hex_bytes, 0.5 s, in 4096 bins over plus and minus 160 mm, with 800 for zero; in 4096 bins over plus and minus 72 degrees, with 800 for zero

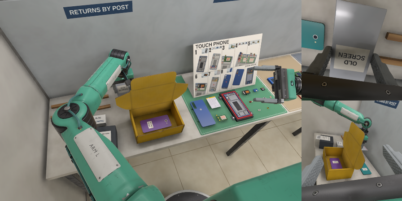R 413 483 443, -99 7 9, 5 -43 90, 110. L -118 730 607, 0 100 0, -96 0 -28, 72. Base. Camera 1642, 3 81 59, 100 -4 0

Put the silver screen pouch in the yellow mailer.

80080080080080080000083781B6D68008008005CA800800800
